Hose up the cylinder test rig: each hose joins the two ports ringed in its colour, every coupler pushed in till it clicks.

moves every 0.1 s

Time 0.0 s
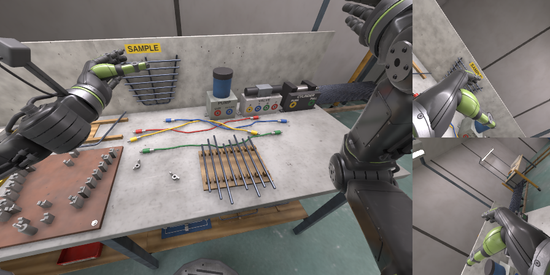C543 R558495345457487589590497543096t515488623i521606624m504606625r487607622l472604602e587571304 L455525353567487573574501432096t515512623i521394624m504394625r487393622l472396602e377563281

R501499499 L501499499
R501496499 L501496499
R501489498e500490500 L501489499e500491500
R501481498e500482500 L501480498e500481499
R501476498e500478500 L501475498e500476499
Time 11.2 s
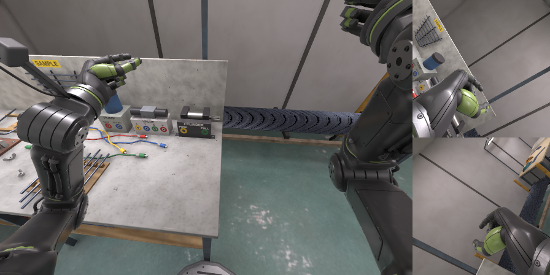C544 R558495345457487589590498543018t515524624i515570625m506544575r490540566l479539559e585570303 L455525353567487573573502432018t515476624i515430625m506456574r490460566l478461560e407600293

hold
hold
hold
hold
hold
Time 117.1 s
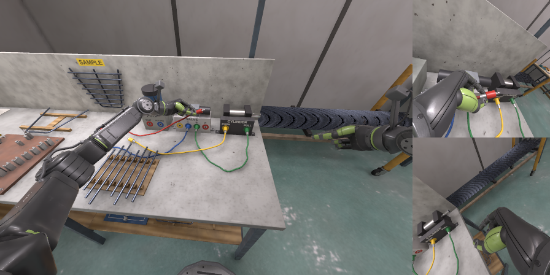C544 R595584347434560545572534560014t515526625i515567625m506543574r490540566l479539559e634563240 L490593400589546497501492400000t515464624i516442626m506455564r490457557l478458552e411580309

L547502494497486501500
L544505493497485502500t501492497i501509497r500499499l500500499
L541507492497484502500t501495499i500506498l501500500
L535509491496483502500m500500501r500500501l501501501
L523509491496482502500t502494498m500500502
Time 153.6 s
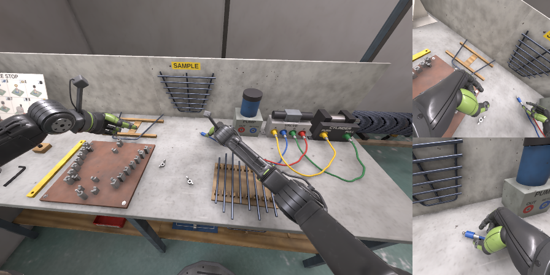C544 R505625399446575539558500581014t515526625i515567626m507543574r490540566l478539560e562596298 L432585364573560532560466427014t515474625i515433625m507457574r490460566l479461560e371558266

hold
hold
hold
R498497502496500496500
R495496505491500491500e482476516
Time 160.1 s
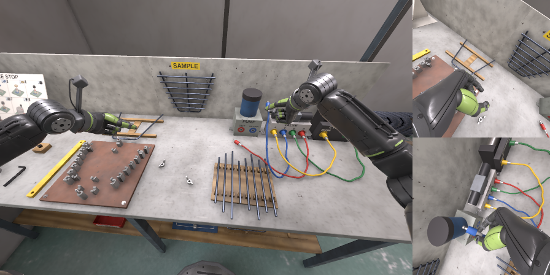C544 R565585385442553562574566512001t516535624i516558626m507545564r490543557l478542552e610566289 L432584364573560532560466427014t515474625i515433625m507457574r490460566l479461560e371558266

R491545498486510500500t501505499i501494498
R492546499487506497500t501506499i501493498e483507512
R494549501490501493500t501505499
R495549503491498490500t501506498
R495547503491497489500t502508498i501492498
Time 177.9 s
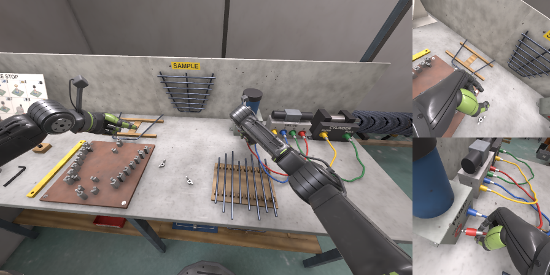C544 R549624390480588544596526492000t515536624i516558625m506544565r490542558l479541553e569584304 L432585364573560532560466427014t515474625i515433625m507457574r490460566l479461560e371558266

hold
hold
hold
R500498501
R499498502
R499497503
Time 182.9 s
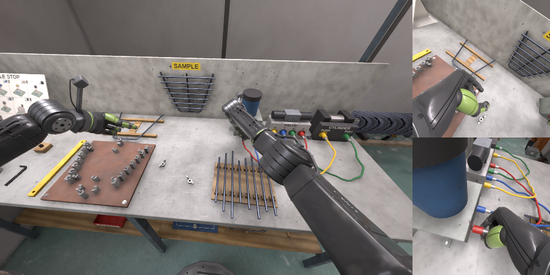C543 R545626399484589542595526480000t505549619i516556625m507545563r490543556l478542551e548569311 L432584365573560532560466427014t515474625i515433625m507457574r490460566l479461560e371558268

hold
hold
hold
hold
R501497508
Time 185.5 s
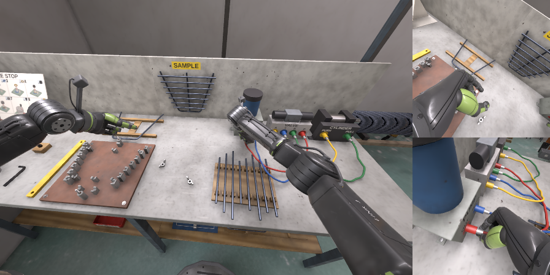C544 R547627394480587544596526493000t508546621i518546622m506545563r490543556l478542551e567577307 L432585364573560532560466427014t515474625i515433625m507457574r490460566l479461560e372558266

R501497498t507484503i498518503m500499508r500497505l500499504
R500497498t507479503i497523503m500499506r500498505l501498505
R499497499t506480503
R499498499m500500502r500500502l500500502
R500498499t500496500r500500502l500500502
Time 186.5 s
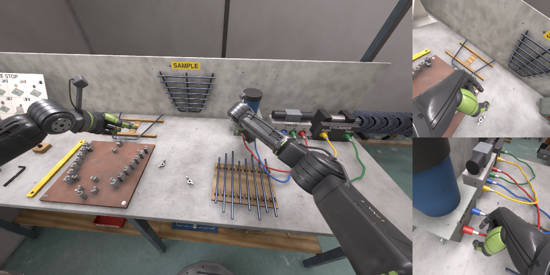C544 R547621391480587544596526493019t515523624i515570625m507544573r490541565l478540559e571577306 L432585364573560532560466427014t515474625i515433625m507457574r490460566l479461560e371558266

R506465474505492503500l501499501e542499489
R511466470506490504500
R520470470506489504500
R530476472507488504500
R537480472507487505500
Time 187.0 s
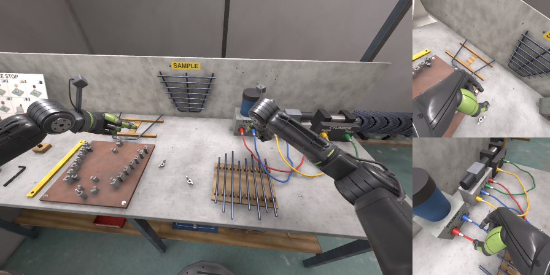C544 R554604377466580549594531514018t515524624i515570625m507544574r490541566l479539560e596577296 L432584364573560532559466427014t515474625i515433625m507457574r490460566l479461560e371558266

R540482472507487505500
R541481472507488504500e550493455
R541481472507488504500e546488451
R541481472507488504500
R542481473507488505500
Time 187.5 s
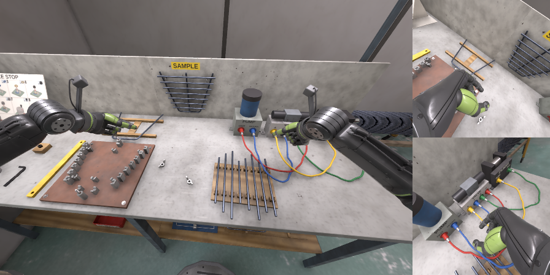C543 R574595362449571549586534539018t515524624i515570625m507544574r490541566l479539560e622574271 L432584364573560532559466427014t515474625i515433625m507457574r490460566l479461560e371558266

R542481472507489504500
R540481473507489504500
R535484476506490503500
R528487481505492503500
R518490488503495502500
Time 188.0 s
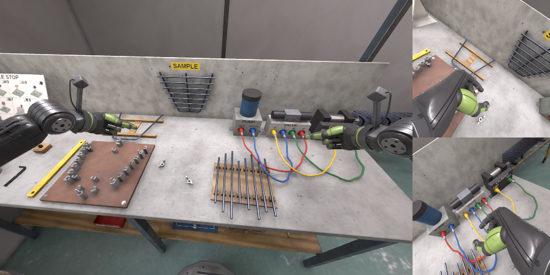C543 R593586350436561546574534558018t515524624i515570625m507544574r490541566l479539560e634562244 L432585365573560532560466427014t515474625i515433625m507457574r490460566l479461560e371558267

R508495495
hold
hold
hold
hold
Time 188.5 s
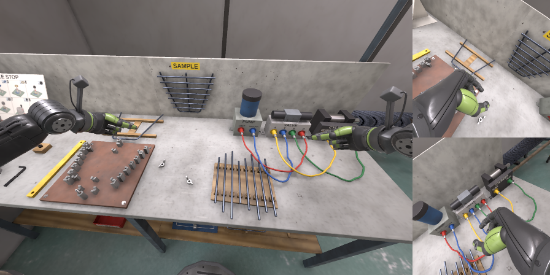C543 R595585348434561545573534560018t515524624i515570625m507544574r490541566l479539560e634560241 L432585365573560532560466427014t515474625i515433625m507457574r490460566l479461560e371558267

R500499498501500500500
hold
R500499499
hold
hold
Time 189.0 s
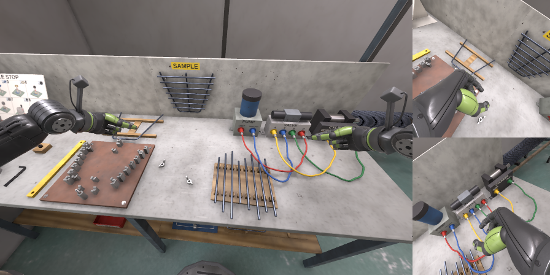C543 R595585348434560545573534560018t515524624i515570625m507544574r490541566l479539560e634560241 L432585365573560532560466427014t515474625i515433625m507457574r490460566l479461560e371558267

hold
hold
hold
hold
hold
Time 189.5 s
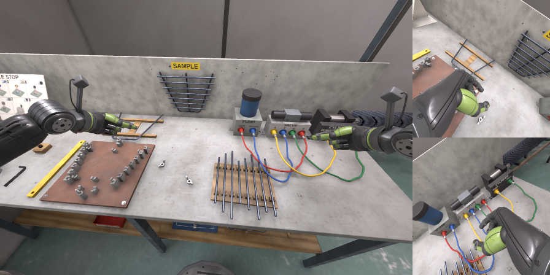C543 R595585348434560545573534560018t515524624i515570625m507544574r490541566l479539560e634560241 L432585365573560532560466427014t515474625i515433625m507457574r490460566l479461560e371558267

done
